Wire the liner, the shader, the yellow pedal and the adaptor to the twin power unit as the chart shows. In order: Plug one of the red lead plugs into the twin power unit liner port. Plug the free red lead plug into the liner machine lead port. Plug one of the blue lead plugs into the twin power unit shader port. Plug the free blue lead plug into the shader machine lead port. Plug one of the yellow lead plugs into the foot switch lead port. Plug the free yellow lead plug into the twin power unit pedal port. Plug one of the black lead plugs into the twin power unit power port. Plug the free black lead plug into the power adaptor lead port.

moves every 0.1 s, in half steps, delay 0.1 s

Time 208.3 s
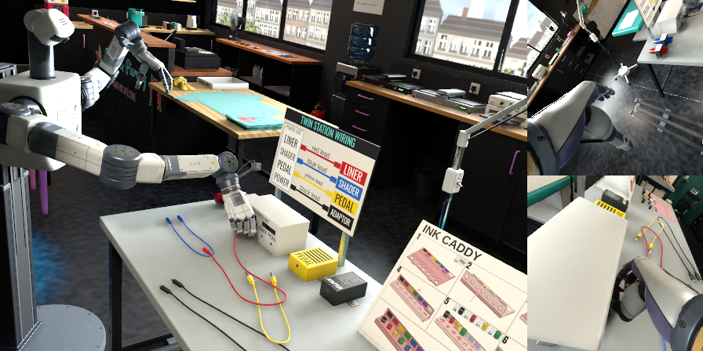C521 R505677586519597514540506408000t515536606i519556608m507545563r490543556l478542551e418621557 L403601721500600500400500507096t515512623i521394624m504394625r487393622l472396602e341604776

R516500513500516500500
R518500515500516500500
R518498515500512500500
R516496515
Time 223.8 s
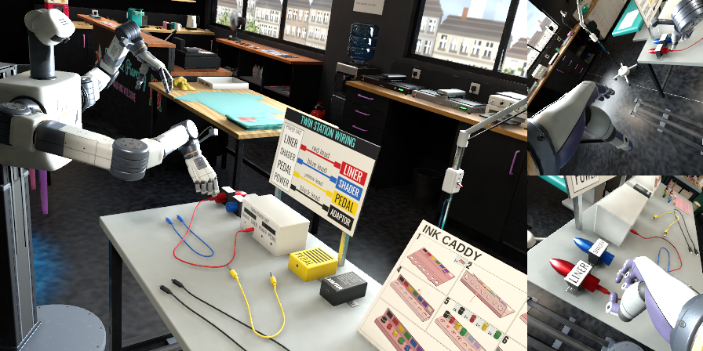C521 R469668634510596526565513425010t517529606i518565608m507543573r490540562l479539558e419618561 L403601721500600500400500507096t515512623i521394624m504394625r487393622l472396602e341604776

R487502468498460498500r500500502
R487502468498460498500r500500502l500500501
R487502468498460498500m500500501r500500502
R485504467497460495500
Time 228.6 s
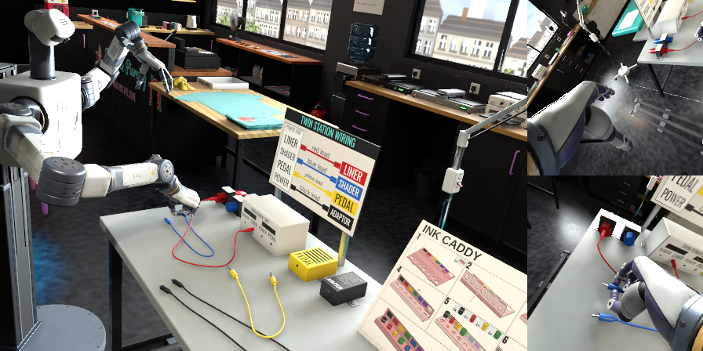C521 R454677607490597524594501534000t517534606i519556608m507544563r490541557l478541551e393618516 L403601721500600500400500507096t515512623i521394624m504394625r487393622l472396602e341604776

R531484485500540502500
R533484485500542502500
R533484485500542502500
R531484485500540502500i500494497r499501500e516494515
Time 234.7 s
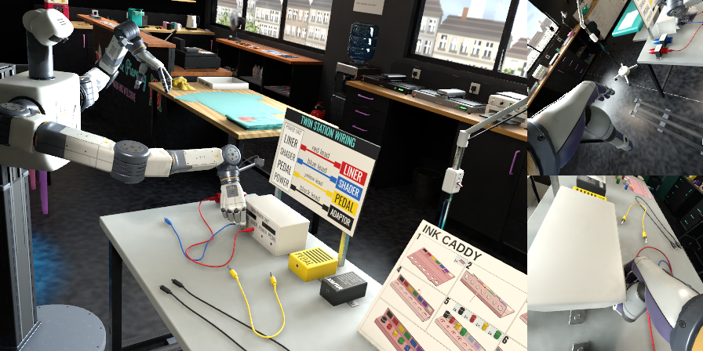C521 R501677598522597510514507401000t508538604i519555608m507545563r490543556l478541551e420622569 L403601721500600500400500507096t515512623i521394624m504394625r487393622l472396602e341604776

R492498497500468502500
R490498496500472502500
R492496497500482502500
Rt506514493i503486491r500501499
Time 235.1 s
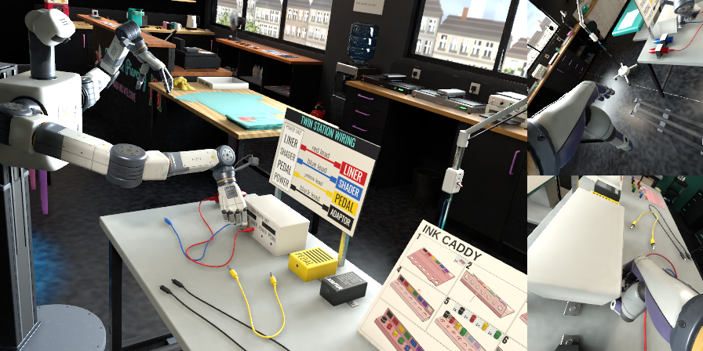C521 R500677598520597514534507406000t513536605i519555608m507545563r490543556l478541551e418622560 L404601721500600500400500506096t515512623i521394624m504394625r487393622l472396602e341604777

R498498500t505516491i503484490
Ri503484489
hold
R491498494
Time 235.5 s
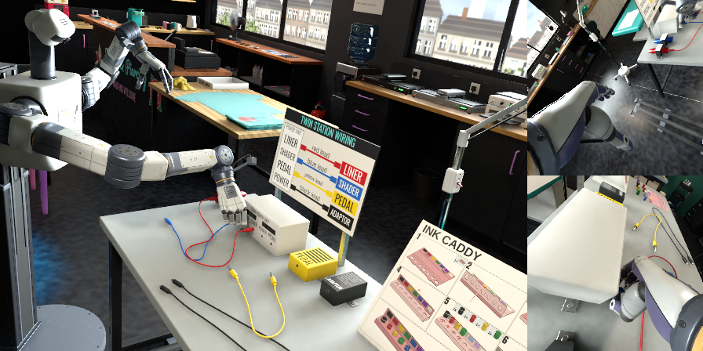C521 R499677598519597514535507407000t513536606i519555608m507545563r490543556l478541551e418622560 L404601721500600500400500507096t515512623i521394624m504394625r487393622l472396602e341604776

R478498484500498500500
R465500476500496500500
R462500474500496500500t504514492i502486491
R471500479500496500500t503510495i501490494l500501500e488498462
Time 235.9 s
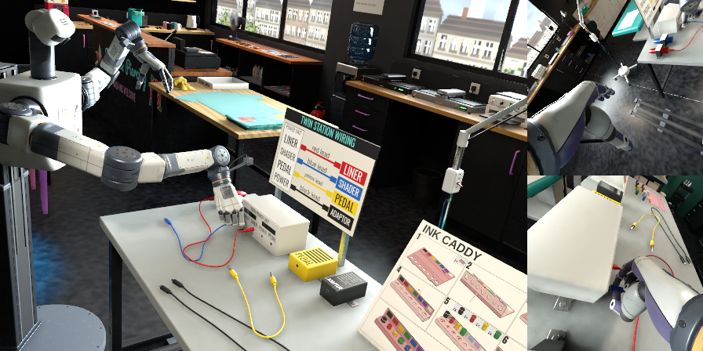C521 R494676594519597515537507407000t513536606i519555608m507545563r490543556l478541551e416622552 L403601721500600500400500507096t515512623i521394624m504394625r487393622l472396602e341604776

Rt503507497i501492496e495494481
hold
R500500502t503507496i502492495
hold
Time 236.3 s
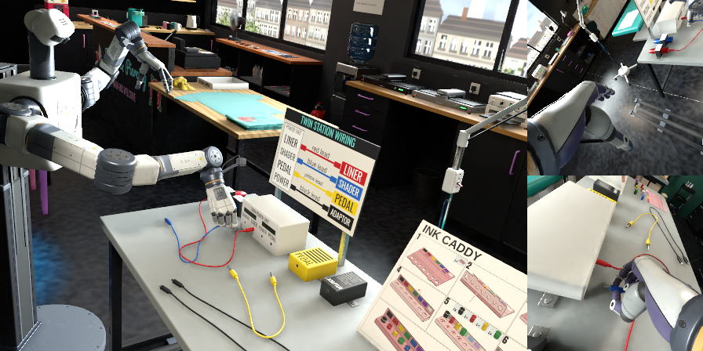C521 R492677593519597515538507408000t513535606i520555609m507545563r490543556l478542551e415622550 L404601721500600500400500507096t515512623i521394624m504394625r487393622l472396602e341604776

R500500500
R511500508500504500500
R520502513500508502500
R524502516500508502500
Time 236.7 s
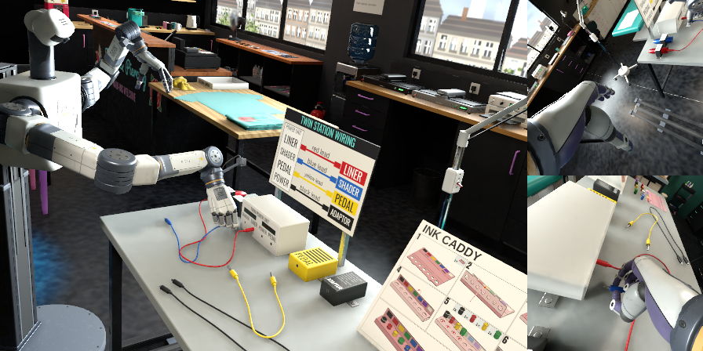C521 R493677593519597515537507407000t513535606i520555608m507545563r490543556l478542551e416622553 L403601721500600500400500507096t515512623i521394624m504394625r487393622l472396602e341604776

R520500515500506500500
R516498513
R515500508
R513500506
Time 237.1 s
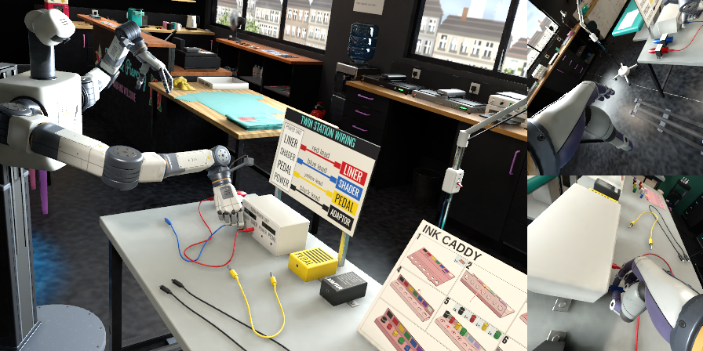C521 R497677596519597514533507406000t513535606i520555608m507545563r490543556l478542551e418622559 L404601721500600500400500507096t515512623i521394624m504394625r487393622l472396602e341604776

R511500506
R507500505
Rt503508496
Rt503510495i501490494
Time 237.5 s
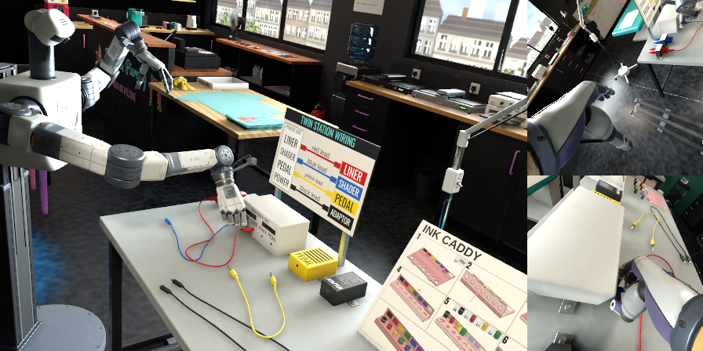C521 R499677597519597514533507406000t512536605i520555608m507545563r490543556l478542551e418622560 L403601721500600500400500507096t515512623i521394624m504394625r487393622l472396602e341604776

Rt503511494i501489493
Rt504513493i501488492
Rt504514492i500487491
R501500504500502500500t505515491i502485490
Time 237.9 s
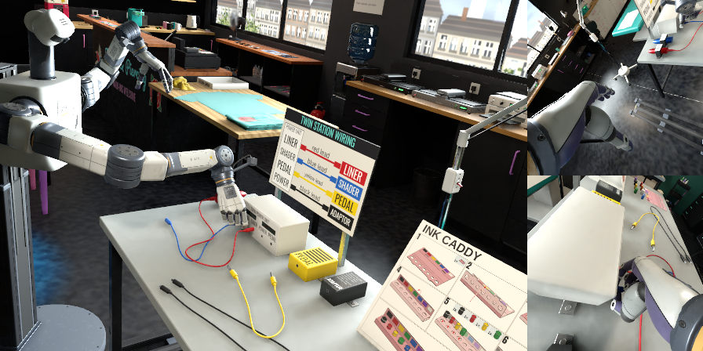C521 R499677597519597514533507406000t511536605i519555608m507545563r490543556l478542551e418622560 L403601721500600500400500507096t515512623i521394624m504394625r487393622l472396602e341604776

R505500507500506500500i503484490
R509500509500510500500
R510500512500514500500t505515492
R512500512500516500500
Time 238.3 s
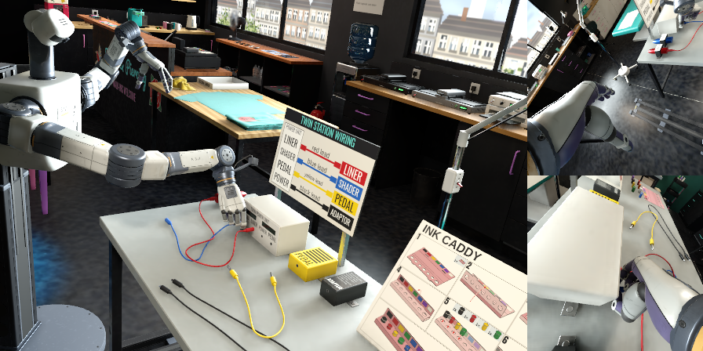C521 R500677597520597513528507404000t510537605i519555608m507545563r490543556l478542551e419622564 L403601721500600500400500507096t515512623i521394624m504394625r487393622l472396602e341604776

R512500512500516500500
R514498514500516500500
R516498517500518500500
R518498517500514500500
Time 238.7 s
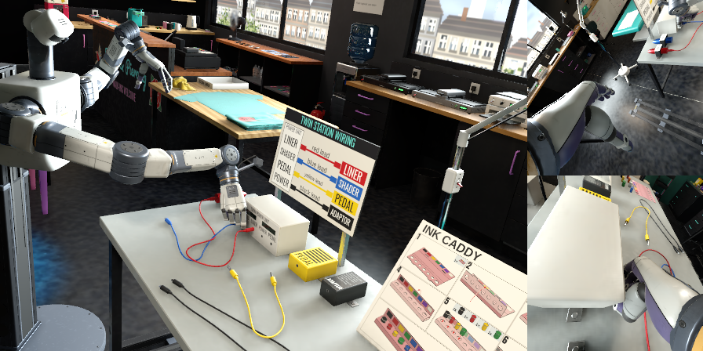C521 R501677598521597510516507402000t507538604i519555608m507545563r490543556l478542551e420622571 L403601721500600500400500507096t515512623i521394624m504394625r487393622l472396602e341604776

R518496517500508500500t513514493
R518498517
R518500515
hold
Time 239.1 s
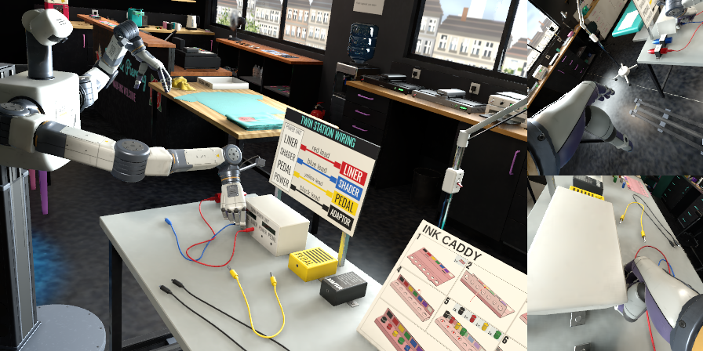C521 R501677598523597510511508401000t506539604i519555608m507545563r490543556l478542551e420622573 L402601720500600500400500507096t515512623i521394624m504394625r487393622l472396602e341604776

R518500517497500504500
hold
R518498517
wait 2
R510498512497484504500
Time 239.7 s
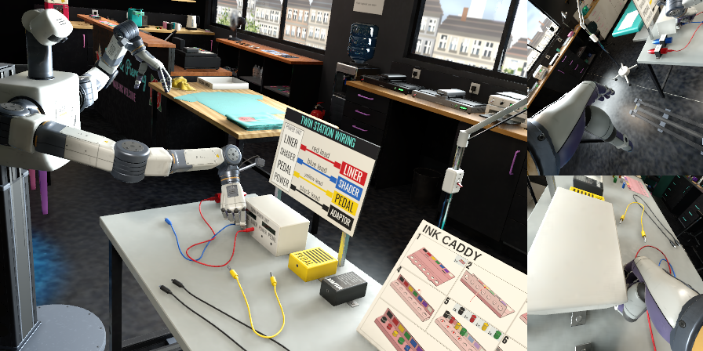C521 R501677598523597510511508401000t506539604i519555608m507545563r490543556l478542551e420622572 L402601720500600500400500507096t515512623i521394624m504394625r487393622l472396602e341604776

R501498504497470504500t510510495i503488492e496492459
R498500502497462504500t503504499i501495498
R494498499500462502500t499499500i500501500
R492500499500462502500t498498500i500503500
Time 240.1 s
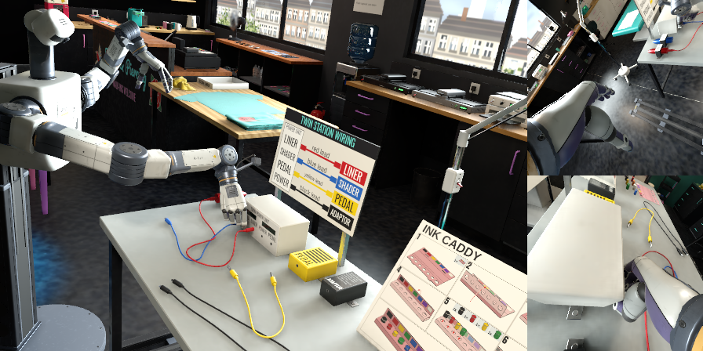C521 R501677598521597514530507405000t508537605i518556609m507545563r490543556l478542551e419622562 L403601721500600500400500506096t515512623i521394624m504394625r487393622l472396602e341604777

R490502496500464502500t498496500i500504499
R493502495500472500500t504492500i499508499m500499505r500498504l501498503
R495500495500480500500t506491501i499508499m500498507r500499503l501497504
R498498498500490500500t509496501i499504499m500498507r500498507l500499504
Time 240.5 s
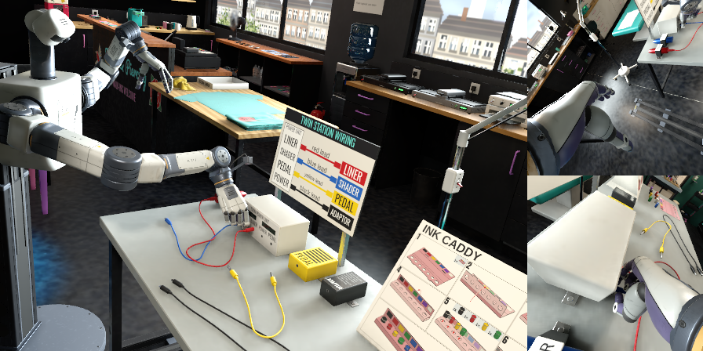C521 R499677598517597518549507413005t507533605i518561608m507545564r490543557l478542551e417622555 L404601721500600500400500507096t515512623i521394624m504394625r487393622l472396602e341604777

R500500500m500500506r500499504l501498503
Rt504502500i500499500m499500505r500500504l501498503
Rt502501500r500500502l501499503
Rr500500502
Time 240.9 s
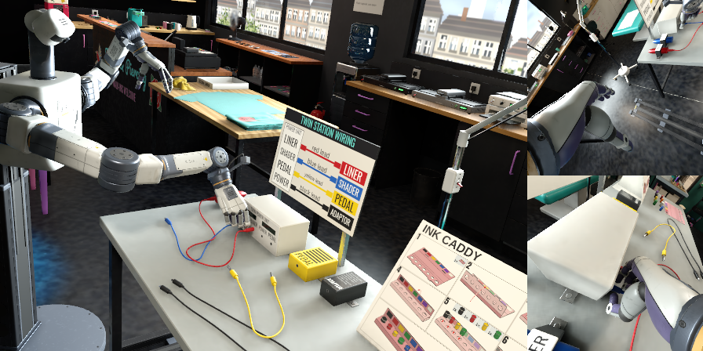C521 R499677597516597519553507416011t516529606i517565607m506544573r490541563l479539556e416622553 L404601721500600500400500507096t515512623i521394624m504394625r487393622l472396602e341604776

Rr500500502
R496502497l500500501
Rt501504500i501495500r500499501l500500501
R498502498r500499501
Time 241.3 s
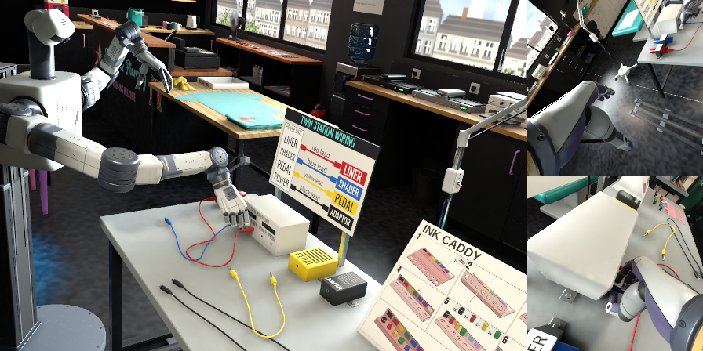C521 R498677597516597518553507415009t517530606i518564608m506543574r490541565l479539559e416622553 L403601721500600500400500507096t515512623i521394624m504394625r487393622l472396602e341604776

Rt500504500i500495500e500492498
Ri500495500
Rt500502500i500495500
Rt500498500i500495500
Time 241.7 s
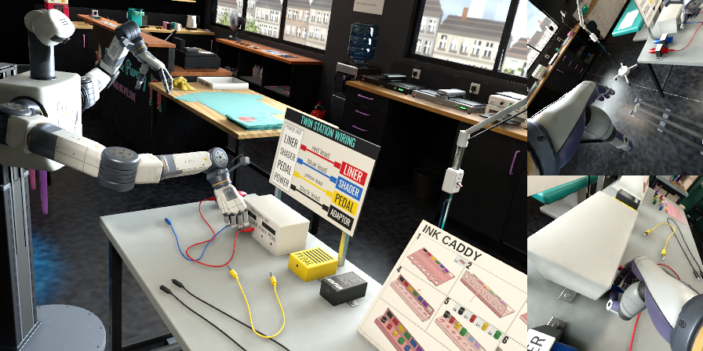C521 R498677597516597519553507415002t517534606i518558608m506543574r490540566l479539559e416621553 L403601721500600500400500507096t515512623i521394624m504394625r487393622l472396602e341604776

Rt500499499i500498499
Rt501504498i501496497m500500498r500500498l500501499
Rt501509496i502493495m501500497r500500497l501500497
Rt501509496i502492495m501500497r500500497l501501497
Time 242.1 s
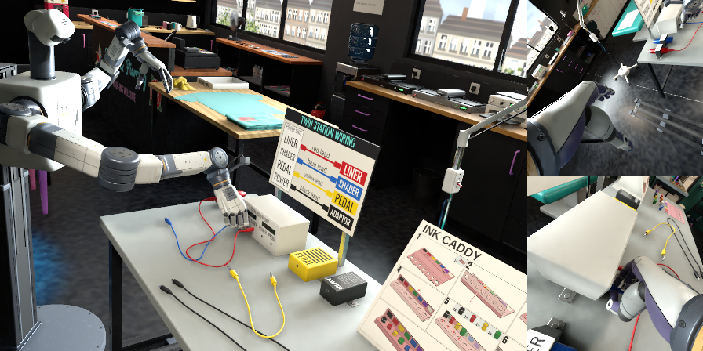C521 R498677597516597519553507415000t518534605i519556607m506543572r490540564l479539558e416621553 L404601721500600500400500507096t515512623i521394624m504394625r487393622l472396602e341604776

R500500500t501509496i502491495m500500497r500500497
Rm500500497r500500497l501501498
Rm500500497r500500497l500500498
Ri500490495m500500497r500500497l500500498
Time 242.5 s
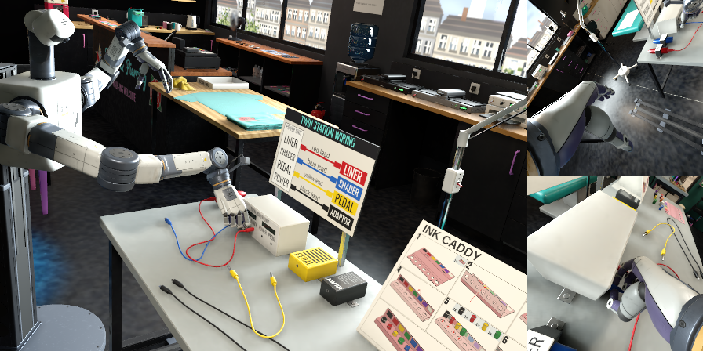C521 R498677597516597519553507415000t518535605i521556607m507543568r490540561l479540555e416621553 L403601721500600500400500507096t515512623i521394624m504394625r487393622l472396602e341604776

Rm500500497r500501497l500500498
R500498502
R500496502m500500497r500501498l500501498
hold
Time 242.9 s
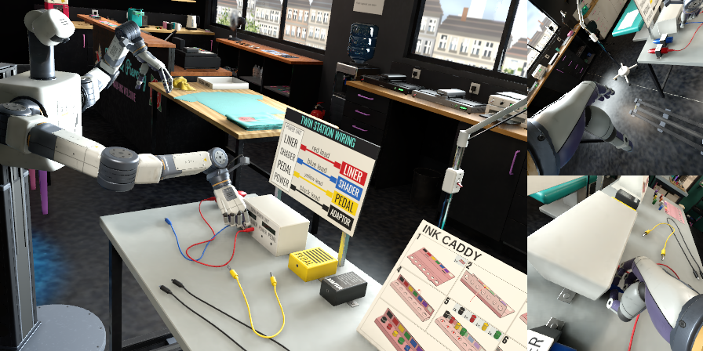C521 R498677597516597518553507415000t518535606i521556608m507543565r490541558l479540553e416621552 L404601721500600500400500507096t515512623i521394624m504394625r487393622l472396602e341604776

hold
R505498505500508500500t501511495i499488493m500502499r500501499l500501499
R509498508500520500500t502515492i501485490
R512498512500524500500i499484488
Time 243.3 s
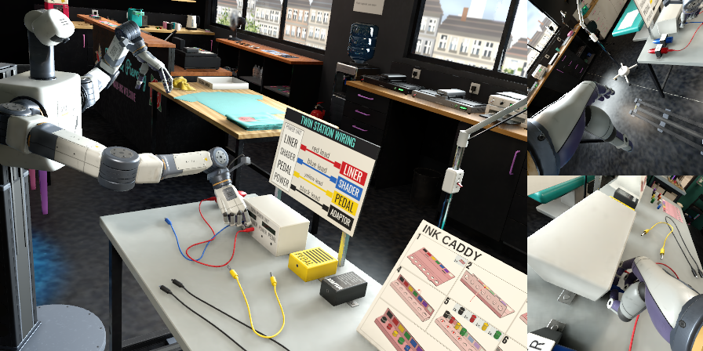C521 R498677597517597518549507413000t517535606i524556609m506544563r490542557l478541551e416621553 L403601721500600500400500507096t515512623i521394624m504394625r487393622l472396602e341604776

R514498512500522500500t504517491i499483488r499501499
R517500511500520498500
R518500511500520498500t507517491
R518500513500514500500
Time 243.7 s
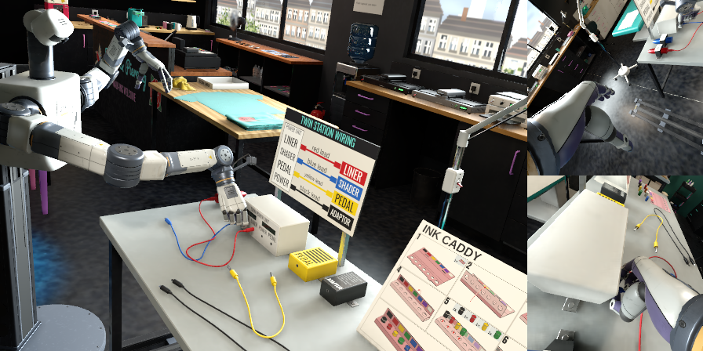C521 R500676598520597515534508406000t513536606i519555608m506545563r490543556l478542551e419622562 L403601721500600500400500507096t515512623i521394624m504394625r487393622l472396602e341604776

R515498510
R513500508500502500500
R513502506t506517490
hold
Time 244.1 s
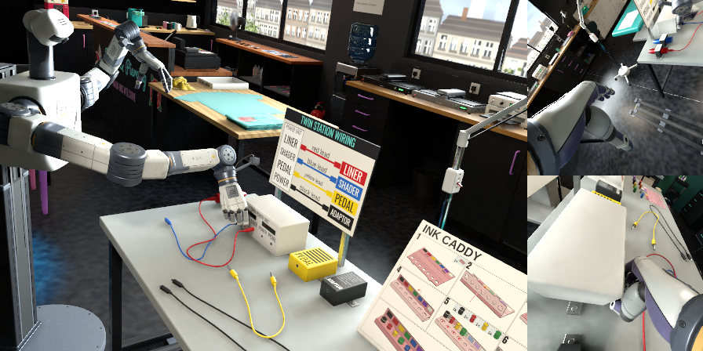C521 R501677598520597514531508405000t513536606i519556608m506545563r490543556l478542551e419622564 L403601721500600500400500507096t515512623i521394624m504394625r487393622l472396602e341604776

R513500508
hold
hold
hold
R504500501500486500500
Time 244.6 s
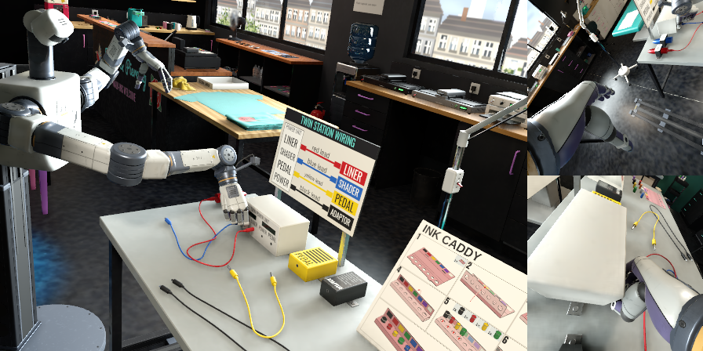C521 R501677599520597514530508405000t511536605i519556608m506545563r490543556l478542551e419622565 L403601721500600500400500507096t515512623i521394624m504394625r487393622l472396602e341604776

R497498495500472500500
R493500493500468500500
R493500495500472500500
R493498495500482500500e494490473
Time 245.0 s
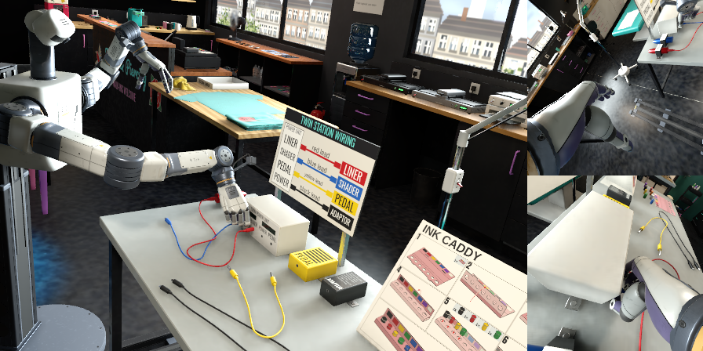C521 R500677598518597517546507412000t514536606i519555608m506545563r490543556l478542551e417622556 L404601721500600500400500507096t515512623i521394624m504394625r487393622l472396602e341604777

Re498494488
hold
hold
hold
